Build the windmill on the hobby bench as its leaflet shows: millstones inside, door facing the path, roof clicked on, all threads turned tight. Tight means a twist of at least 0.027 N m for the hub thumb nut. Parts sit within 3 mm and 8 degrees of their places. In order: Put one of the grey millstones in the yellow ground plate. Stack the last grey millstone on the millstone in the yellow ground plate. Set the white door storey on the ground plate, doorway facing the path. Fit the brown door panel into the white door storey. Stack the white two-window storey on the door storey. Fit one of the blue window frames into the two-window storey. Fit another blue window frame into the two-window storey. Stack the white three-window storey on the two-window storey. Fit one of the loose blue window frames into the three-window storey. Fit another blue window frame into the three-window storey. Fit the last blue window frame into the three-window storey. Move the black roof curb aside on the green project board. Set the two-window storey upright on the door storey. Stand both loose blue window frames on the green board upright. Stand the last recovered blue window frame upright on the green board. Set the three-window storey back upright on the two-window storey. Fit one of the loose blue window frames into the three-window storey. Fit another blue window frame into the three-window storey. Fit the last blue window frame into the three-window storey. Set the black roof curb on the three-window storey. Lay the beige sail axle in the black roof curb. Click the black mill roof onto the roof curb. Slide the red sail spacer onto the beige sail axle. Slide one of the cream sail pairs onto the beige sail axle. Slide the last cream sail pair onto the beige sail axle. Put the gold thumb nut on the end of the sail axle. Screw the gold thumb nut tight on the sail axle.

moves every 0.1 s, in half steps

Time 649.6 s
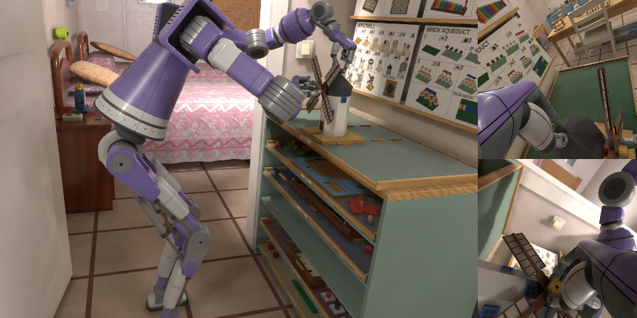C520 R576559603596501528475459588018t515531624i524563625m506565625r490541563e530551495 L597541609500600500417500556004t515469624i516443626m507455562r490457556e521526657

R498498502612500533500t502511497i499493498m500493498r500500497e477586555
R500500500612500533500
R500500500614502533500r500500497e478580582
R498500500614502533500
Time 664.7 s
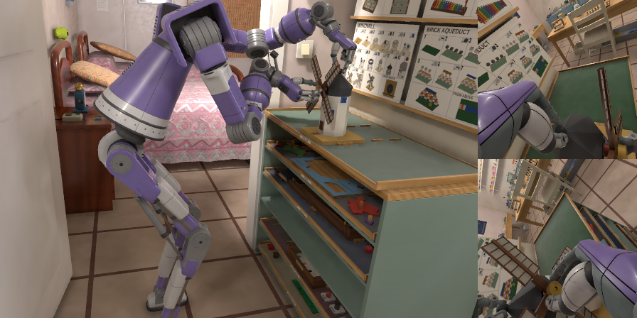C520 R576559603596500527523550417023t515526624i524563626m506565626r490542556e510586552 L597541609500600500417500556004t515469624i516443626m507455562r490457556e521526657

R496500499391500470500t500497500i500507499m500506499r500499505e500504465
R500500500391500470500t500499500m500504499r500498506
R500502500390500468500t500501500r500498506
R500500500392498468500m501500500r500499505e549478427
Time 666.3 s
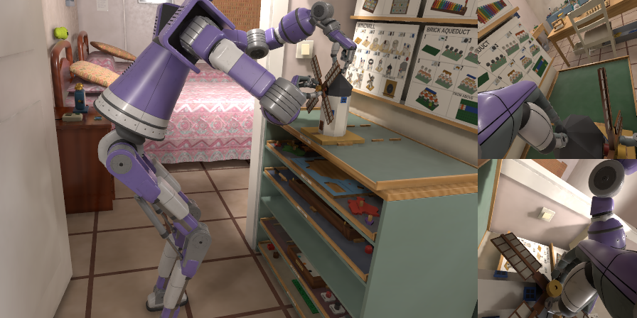C520 R576559603597500526476462589032t515524624i524570625m507570625r490540566e533548496 L597541609500600500417500556004t515469624i516443626m507455562r490457556e521526657

R501498504436498483500
R500498502475498494500
hold
hold
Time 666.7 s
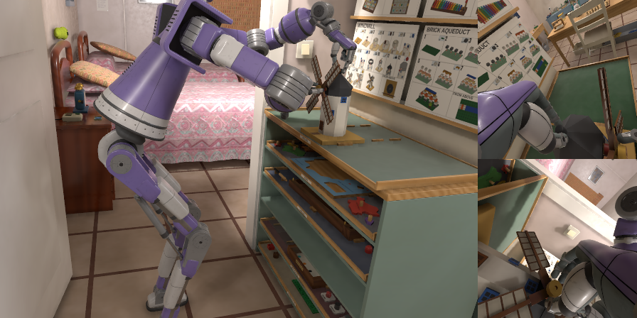C520 R576559603596500527473491596032t515524624i524570625m507570625r490540566e535541495 L597541609500600500417500556004t515469624i516443626m507455562r490457556e521526657

hold
hold
R502500500
hold
hold
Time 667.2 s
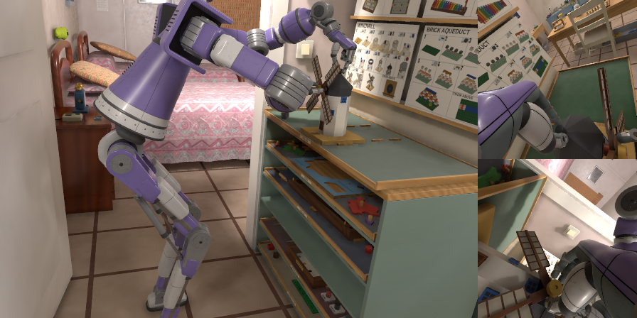C520 R577559603596500527473491596032t515524624i524570625m507570625r490540566e535541495 L597541609500600500417500556004t515469624i516443626m507455562r490457556e521526657

R500498500
hold
hold
R498502498t500505500i500496500m500495500
R498504498
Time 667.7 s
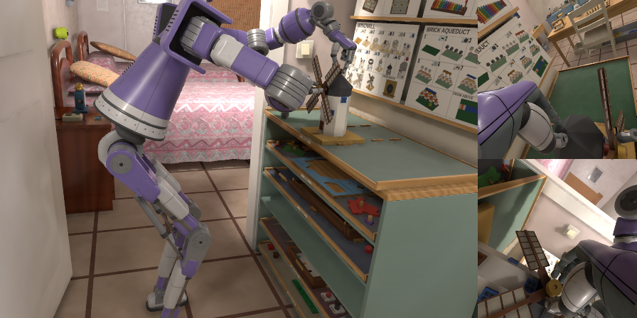C520 R576558603596500527473491596030t515524624i524569625m507569625r490540566e535541494 L597541609500600500417500556004t515469624i516443626m507455562r490457556e521526657

R498504498500502502500t500505500m500495500
Rt500504500i500496500m500495500
Rt500504500m500495500
Rt500499500i500496501m500500499
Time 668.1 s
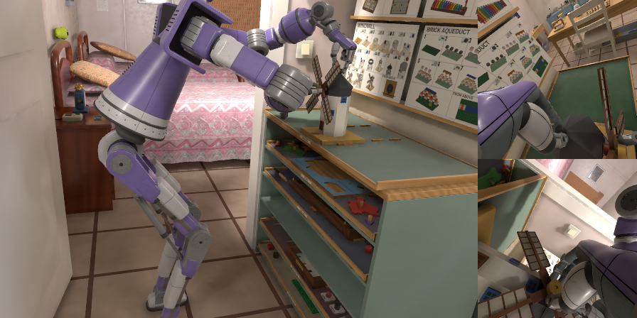C520 R576559603597501526474490596021t515529625i524564625m507564626r490540566e535541494 L597541609500600500417500556004t515469624i516443626m507455562r490457556e521526657

Ri500496500m500501499
R500500500508500501500i500497500
R500500500543500511500t500507498i499499499m500496499e485536504
R502500500581500524500t500508498r500501498
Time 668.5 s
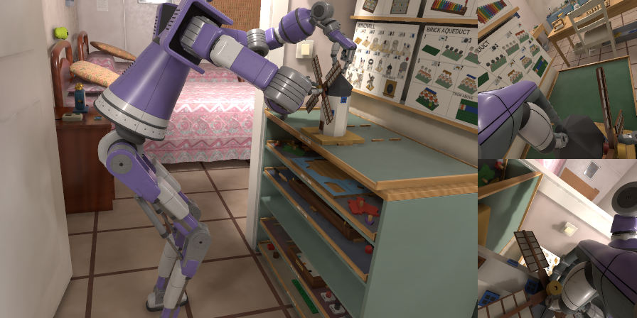C520 R576559603597500526475479594021t515528624i524562626m507565625r490540566e534544495 L597541609500600500417500556004t515469624i516443626m507455562r490457556e521526657

R500500500607500530500t500507499i499499499r500500497e474586532
R498500500612500531500t500505499i500498499
R498500502612500531500i500497499r500500497
R500500500611500530500m499496499e479580576
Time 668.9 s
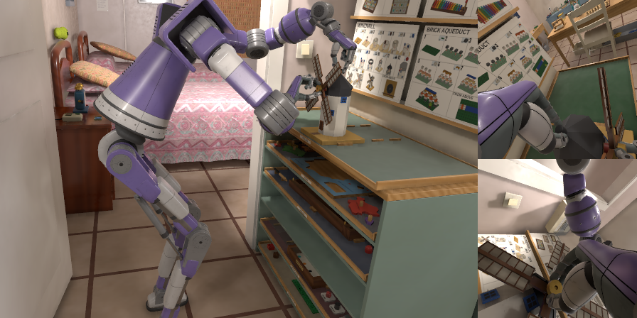C520 R576559603596501527487416552019t515529624i524563625m507564625r490540562e529561503 L597541609500600500417500556004t515469624i516443626m507455562r490457556e521526657

R500500500612502531500t501506499r500501498
R500498500611502530500r500501498e473570591
R498500500612502533500
R500500500608502532500t500507499e466552594
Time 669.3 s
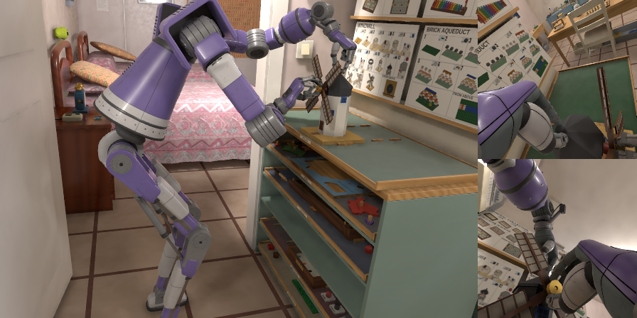C520 R576559603596501528508403476019t515529625i524563625m506563625r490541560e524576521 L597541609500600500417500556004t515469624i516443626m507455562r490457556e521526657

R500500500610504532500
R500500500609504530500e444546592
R500500500612502533500
R500500498608502532500
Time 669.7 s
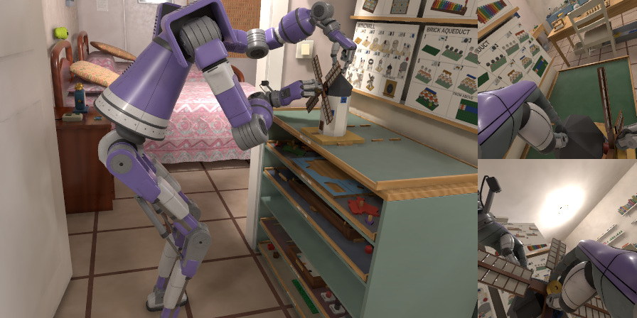C520 R576559603596500527524454415019t515529625i524563625m506563625r490542560e513585539 L597541609500600500417500556004t515469624i516443626m507455562r490457556e521526657

R500500498608502532500e455518574
R500502500608502532500
R500500500607502530500e464506557
R500500498610502532500e496494536
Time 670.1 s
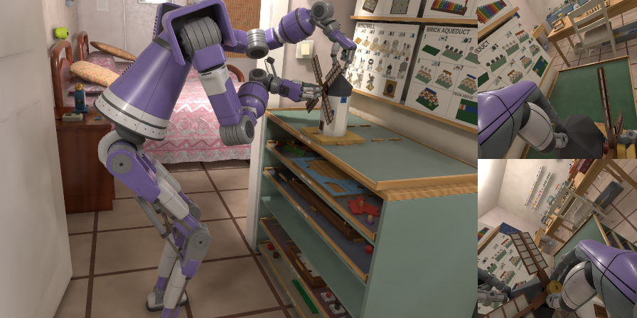C520 R576559603596500527526533409019t514529625i524562625m506563625r490542560e504588554 L597541609500600500417500556004t515469624i516443626m507455562r490457556e521526657

R500502498608502532500e518490513
R500502500601502529500e516492503
R500500500562500518500e506496499
R500498498525500508500t505507498r500500499
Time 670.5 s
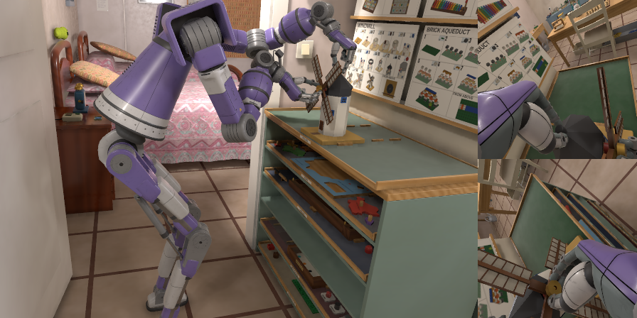C520 R576559603596500526513586450018t512529625i524563625m506562625r490542560e507587555 L597541609500600500417500556004t515469624i516443626m507455562r490457556e521526657

hold
hold
R502500500512500504500
R502500500525500508500e500500498
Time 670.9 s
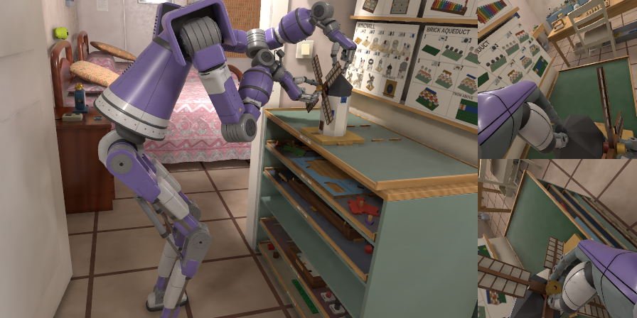C520 R576559603596501526512588455018t512529624i524563625m506562625r490542559e506587556 L597541609500600500417500556004t515469624i516443626m507455562r490457556e521526657

R502500500533500509500e508500491
R502498498533500509500
R502498498521500506500
hold
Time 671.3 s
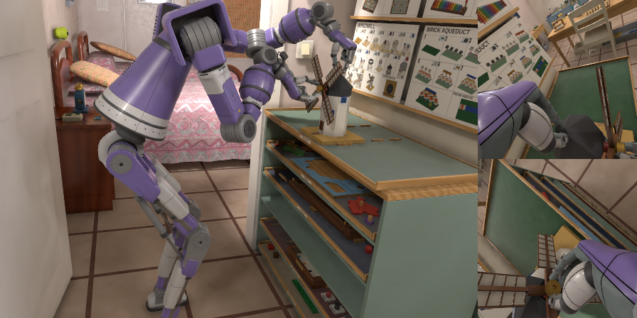C520 R576559603596501527506597475017t512530624i524563625m506561625r490542559e506587556 L597541609500600500417500556004t515468624i516443626m507455562r490457556e521526657

hold
Rt505505500i499498500 Lt501491498i501509497
Rt502501500i500499500m500499500 Lt500497499i500503499
Rt500499500i500501500m500501500 Lt500501500i500499500
R498500498t500498500m500502500 Lt500502500i500499500
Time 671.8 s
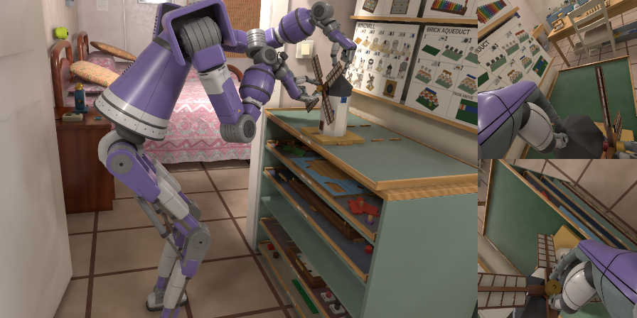C520 R576559603596501527506597475019t511529624i525565625m506562625r490542559e506587555 L597541609500600500417500556006t515469624i516441626m507455562r490457556e521526657

R481500493t500498500i500502500m500502500e495504491 Lt500502500i500499500
R463500488500498500500t501497500i500502500m500503500e487508484 L500498500t500503500i500498500
R454502482494490497500t501495500i500506500m500506500r500500501e481514468 L498480500t500505500i499494499m500500502r500501502
R456508474487482492500t502492500i500508500m500510500r500499504e481516442 L498460500t500511500i499486498r500501505
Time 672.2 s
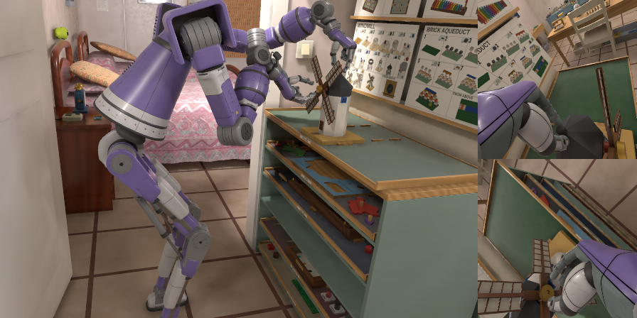C520 R569559600595500531509596472028t512525624i525569625m506567625r490541559e503589552 L597539609500600500417500556012t515473624i515438626m507455563r490458557e521526657

R470518461481470481500t503493500i499507500r500499505 L499452506500498500500t500509500i499488499m500501507r500502507
R486524447479460468500r500499505 L495458517t500505500i500492500m500501504r500502506
R502528441478456460500r500500504 L486470546498496498500t500499500m500501508r500501505
R509526445481460456500 L475484575498494498500t500498500
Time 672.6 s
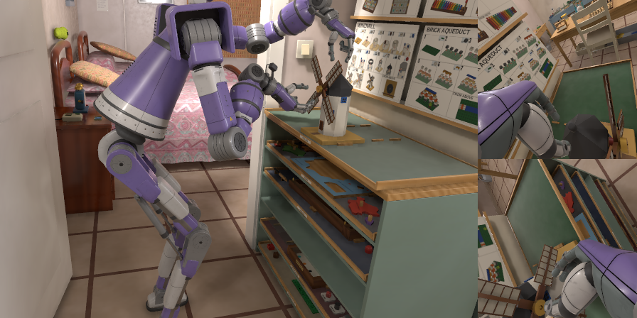C520 R566563590582486556538585465040t514519624i524574625m506574625r490540565e498590522 L595531616501600500416501554023t515479624i515427625m507457570r490460564e521521659

R519524448481462454500 L464498595498492498500m500500505r500500502
R525522449480464452500 L455512600498492498500
R529518448478470450500e487420380 L450524595498494498500r500500501
R533516449476472447500 L443536590498496500500
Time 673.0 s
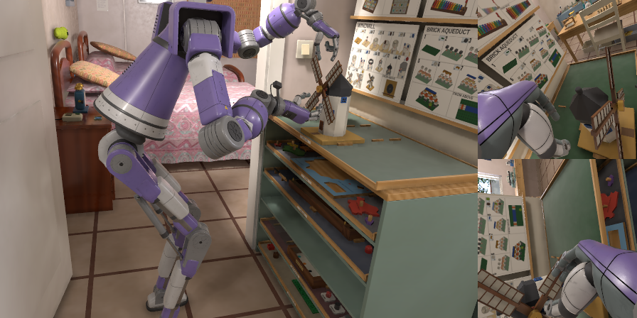C520 R570567581558472576572560467040t514519624i524574625m506574625r490541566e494575490 L586534636504600498413504550022t515479624i515427626m507456574r490460566e512528675

R537514449472474447500 L434544582500496502500
R536510451470478448500 L427550571e424540568
R534506455469484454500 L421556560501498504500
R533504457468488458500 L420560554501498506500
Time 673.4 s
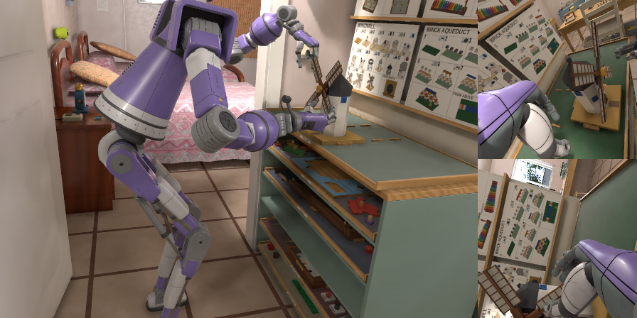C520 R577569572536474589592524470040t514519624i524574625m506574625r490541566e491568481 L571545650503600499412503548022t515479624i515427626m507456574r490460566e496537689

R533500459466492462500 L428554541
R535498457458494461500 L440546533501500504500
R535492457454494462500 L465526516
R536488455449496465500
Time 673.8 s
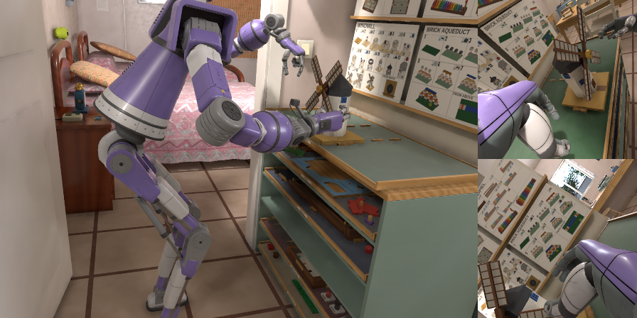C520 R584569563527494596596489473040t514519624i524574625m506574625r490541566e494561477 L560553656501600500412501548022t515479624i515427626m507456574r490460566e483542696

R535486457444498472500 L500502500
R533486459441498476500
R528486464440498482500
R524486467443498487500e505458483
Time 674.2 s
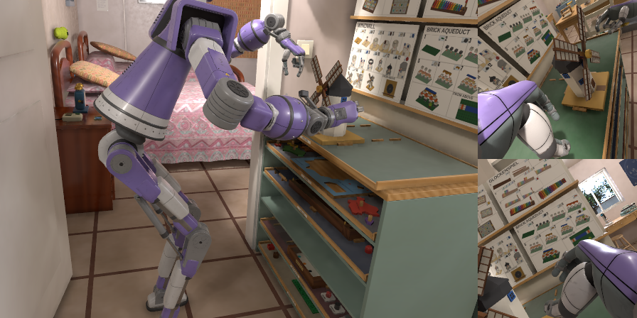C520 R590567554527531591592465484040t515519624i524574625m506574625r490541566e498548471 L560553656500600500412500548022t515479624i515427626m507456574r490460566e482542696

R511492480464498494500e500476490
Re501492496
hold
hold
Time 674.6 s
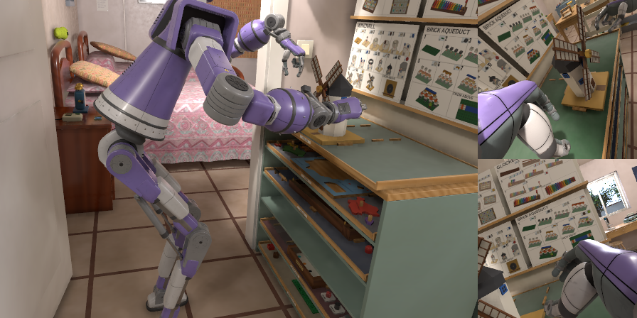C520 R591567553527540588592463489040t515519624i524574625m506574625r490541566e498545469 L560553656500600500412500548022t515479624i515427626m507456574r490460566e483543696

hold
hold
L521482485i500501500
L546462469500502500500t500495499i500506499r500500499
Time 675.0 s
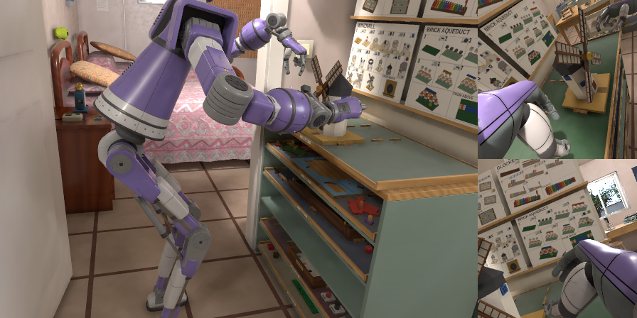C520 R591567553527539588592462489040t515519624i524574625m506574625r490541566e498545469 L563550654500600499412501548021t515478624i515428626m507456574r490460566e485542695

L562446454500504500500t500499500i500503500r500499500
L570440447500504500500t500498500i500502500r500499500
L571438441500504500500t500495499i500505499m500500499r500500499
L572440435500504500500t500501500i500501500m500500501r500501500
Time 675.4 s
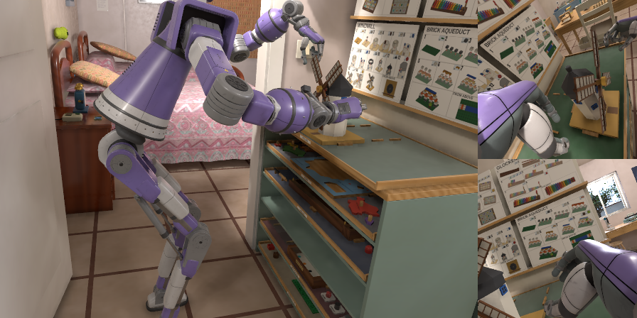C520 R591567553527539588592463488040t515519624i524574625m506574625r490541566e498546469 L577538643499600499414500551015t515474623i515433625m507456573r490459565e502534685

L569446428500504500500t500497500i500505499m499500500
L566450420t500502501i500498501m500500501r500500501
L559460414500504498500
L553472410
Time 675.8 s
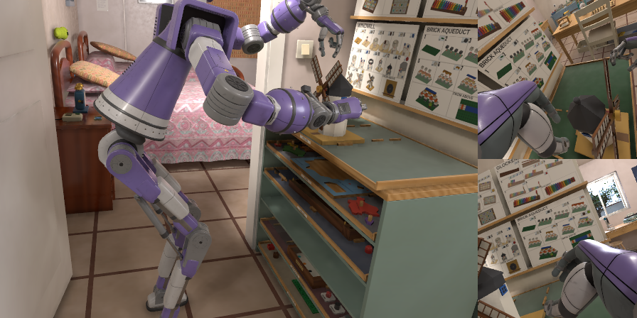C520 R591567553527539588592463488040t515519624i524574625m506574625r490541566e498546469 L590528625499600499415499553016t515475624i515432626m507457574r490460566e516523669

L546488406501504496500
L536508415
L522526441500502498500
L511538469
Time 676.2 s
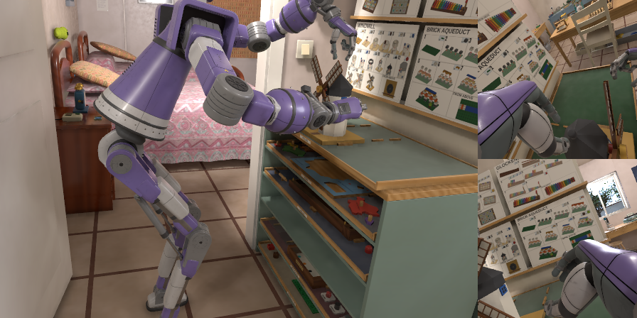C520 R591567552527539588592463488040t515519624i524574625m506574625r490541566e498546469 L596531610499600500416500555016t515475624i515431626m507456574r490460566e522519656

L504538490
L500534498
L500526500
L500526500e494512509
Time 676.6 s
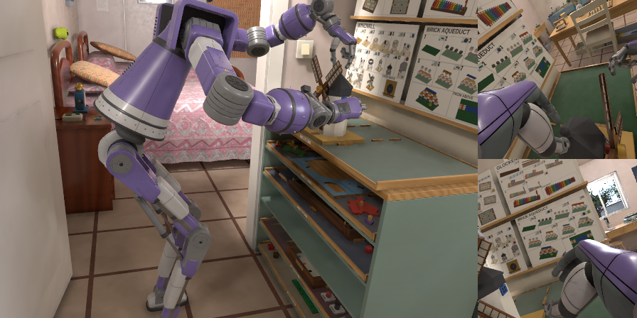C520 R591567553527539588592463488040t515519624i524574625m506574625r490541566e498545469 L597537609500600500416500555017t515475624i515431626m507456574r490460566e521524656

Re500500500 L500524500
L500520502
L500514500
hold
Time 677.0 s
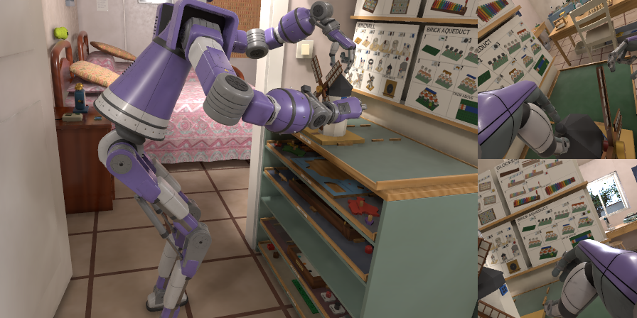C520 R591567553527539588592463488040t515519624i524574625m506574625r490541566e498546469 L597541610500600500416500555017t515475624i515431626m507456574r490460566e521526658

hold
hold
L498498500t500495500i500506500
L498498498
L498500498500502500500t500495500i500506500
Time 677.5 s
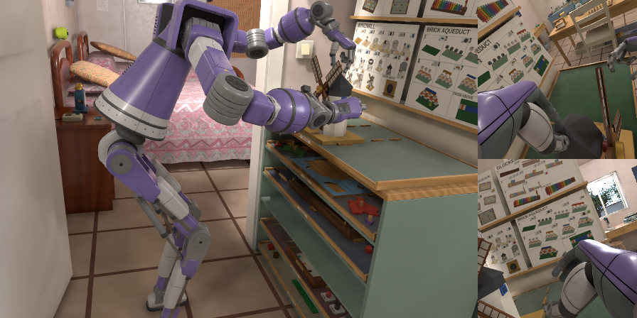C520 R591567553527539588592463488040t515519624i524574625m506574625r490541566e498546469 L597541609500600500416500555010t515471624i515436626m507456574r490460566e521526658

Lt500496500i501507500
Lt500496500i501506500
Lt500496500i501507500
Lt500496500i500501499
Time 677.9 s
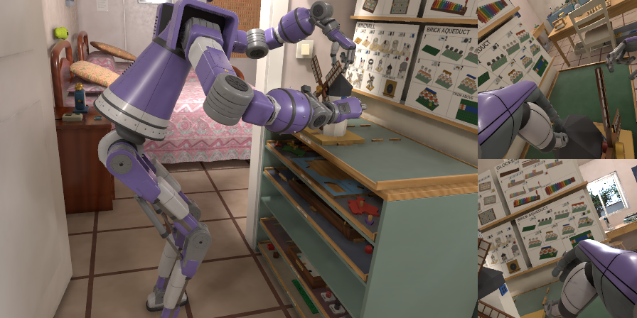C520 R591567553527539588592463488040t515519624i524574625m506574625r490541566e498546469 L597541609500600500417500555004t515468625i516440627m507456574r490460566e521526657

Lt500498499i500505498
Lt500494498i501509497m500500498r500500498
Lt501493497i502512496m500500497r500500497
Li502511497m500500497
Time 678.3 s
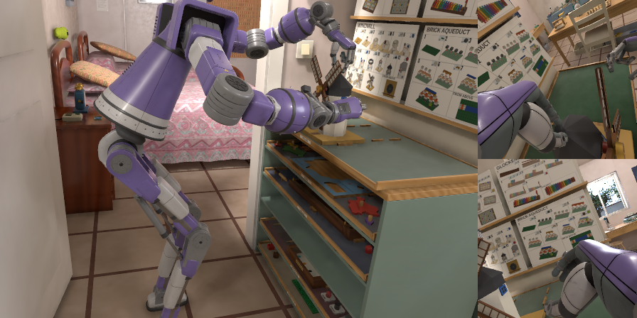C520 R591567553527539588592463488040t515519624i524574625m506574625r490541566e498546469 L597541609500600500417500555003t515468624i516442626m507456572r490460564e521526657

Lt500492498m500500497r500500497
L500500502500502500500i501509497m500500497r500500497
Lm500500497
L500500500500504500500m500500497r500500497
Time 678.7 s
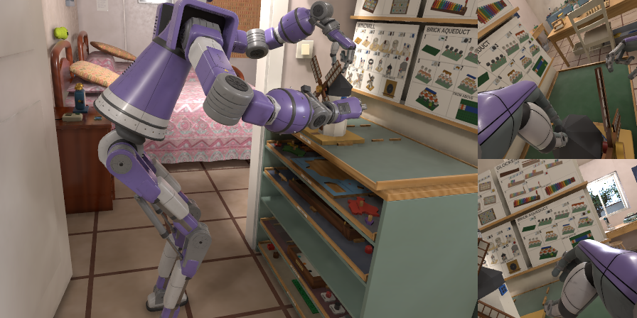C520 R591567553527539588592463488040t515519624i524574625m506574625r490541566e498546469 L597541609500600500417500556004t515468624i516442626m507456569r490460561e521526657

L500500500500506500500
Lm500500497r500499497
hold
Lm500500497r500499498
hold
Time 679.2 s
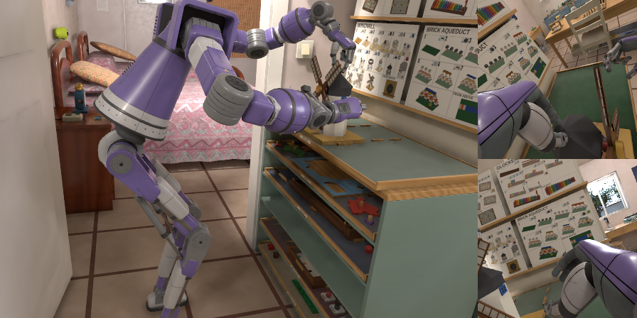C520 R591567553527539588592463488040t515519624i524574625m506574625r490541566e498546469 L597541609500600500419500558004t515468624i516442626m507456565r490458557e521526657

hold
L502500500500502500500m500499498r500499499
L502500498500504500500
L502500498500504500500
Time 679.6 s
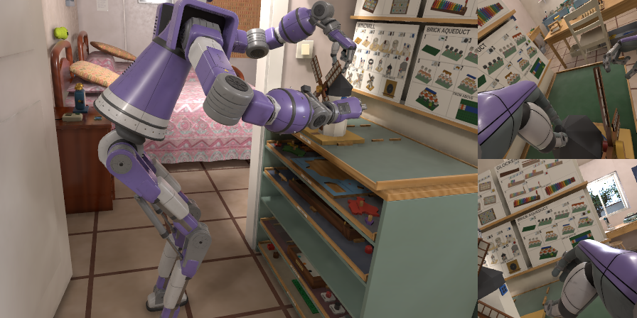C520 R591567553527539588592463488040t515519624i524574625m506574625r490541566e498546469 L597541609500600500420500560004t515468624i516442626m507455563r490458556e521526657

L502500498500504500500
L502500500500504500500
L500500500500504500500
L500500500500504500500
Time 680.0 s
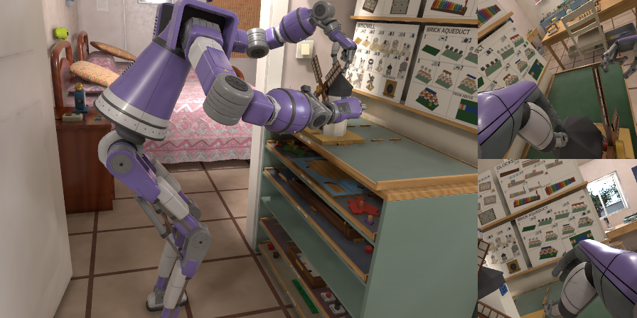C520 R591567553527539588592463488040t515519624i524574625m506574625r490541566e498546469 L597541609500600500421500562004t516468624i516442626m507455562r490457556e521526656

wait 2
Lt500494498i501507498
Lt500498499i500502499
Lt500501500i500499500
Lt500501500i500499500
Lt500502500i500498500
L500496500t500502500i500498500
L500480500t500506500i499493500m500500502r500501502
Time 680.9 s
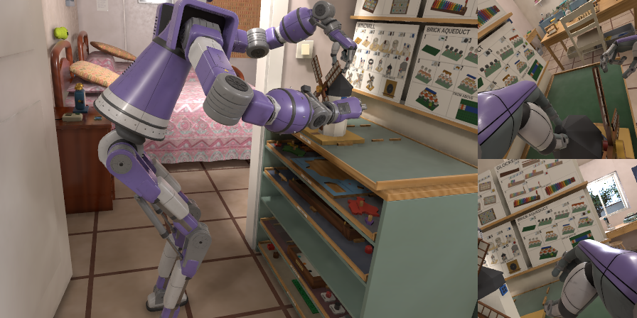C520 R591567553527539588592463488040t515519624i524574625m506574625r490541566e498546469 L597541609500600500422500562008t516471624i516440626m507455562r490457556e521525656

L500460502t499510500i499488500r500501505
L497448508t499507500m500501507r500502506
L491444519500498500500m499501504r500502506
L480450547498494500500m499501508r500501505
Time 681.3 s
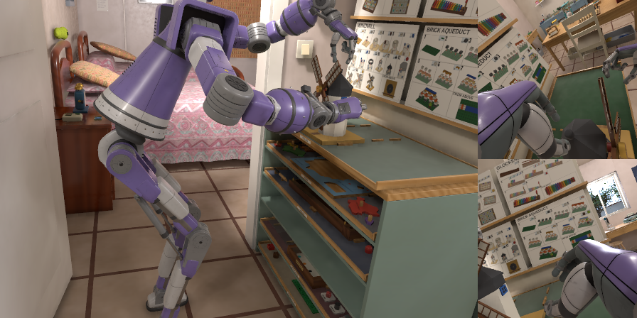C520 R591567552527539588592463488040t515519624i524574625m506574625r490541566e498546469 L596531611500600500421500562021t515479624i515428626m507456568r490460562e522520656

L469460576498492500500
L456482596498490500500m500500502
L447506599498490500500m500500502r500500501
L442532594500490502500m500500502e446542582
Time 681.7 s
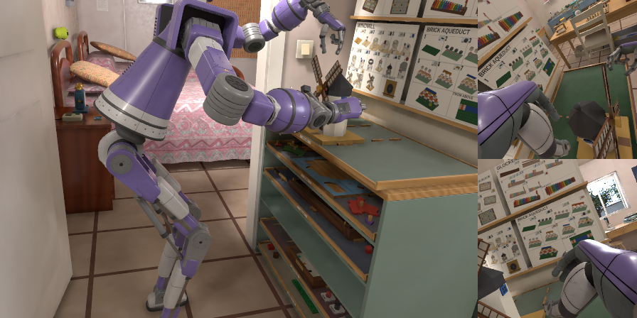C520 R591567553527539588592463489040t515519624i524574625m506574625r490541566e498546469 L588527628501600498417502556022t515479624i515427626m506457572r490460565e515522670

Re500500500 L437548585500492502500e438546581
L435558576500494502500
L432566570502494502500
L431570562502494502500
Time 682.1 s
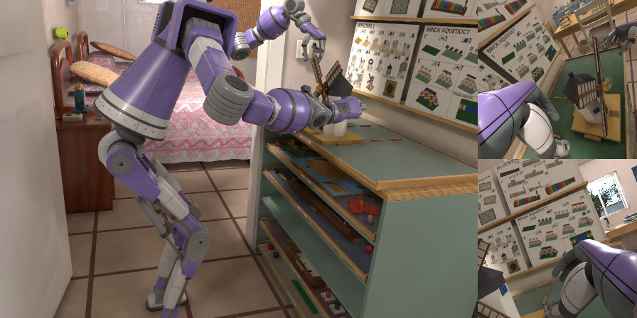C520 R591567553527539588592463489040t515519624i524574625m506574625r490541566e498545469 L575538645501600499414501552022t515479624i515427626m506457574r490460566e501533686

L430572553502494502500
L436566546502494502500
L445554536502494502500
L468534521
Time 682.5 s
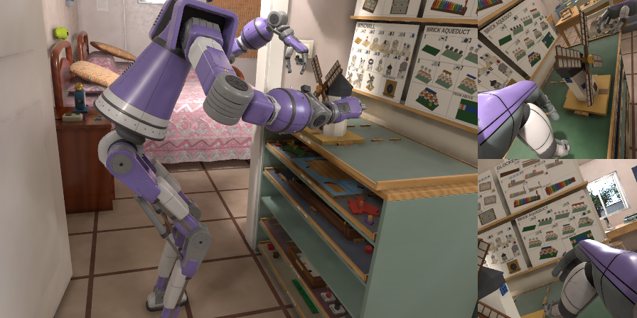C520 R591567553527539588592463489040t515519624i524574625m506574625r490541566e498545469 L562551655500600500412500548022t515479624i515427626m506457574r490460566e485542695

hold
L500500500
L500500498500500500500
hold
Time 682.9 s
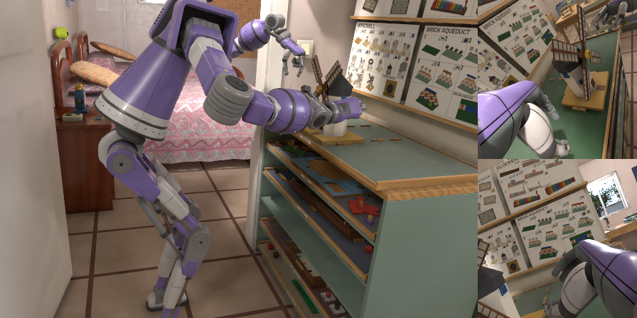C520 R591567553527539588592463488040t515519624i524574625m506574625r490541566e498546469 L560553656500600500412500547022t515479624i515427626m506457574r490460566e483543696

hold
hold
hold
hold
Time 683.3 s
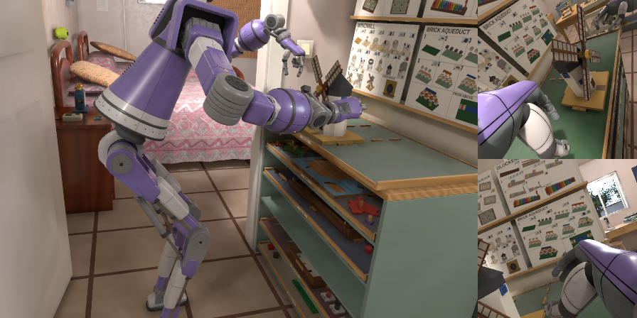C520 R591567553527539588592463488040t515519624i524574625m506574625r490541566e498546469 L560553656500600500412500547022t515479624i515427626m506457574r490460566e483543696

hold
hold
hold
hold
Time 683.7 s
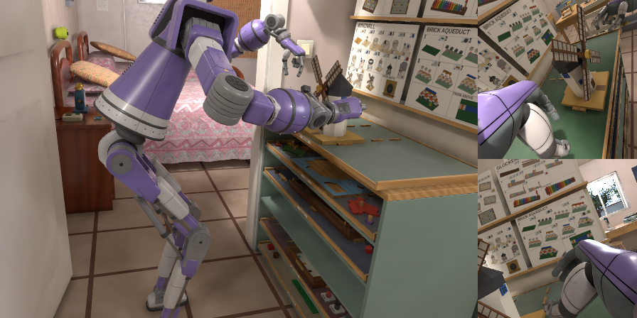C520 R591567553527539588592463488040t515519624i524574625m506574625r490541566e498546469 L560553656500600500412500547022t515479624i515427626m506457574r490460566e483543696

done
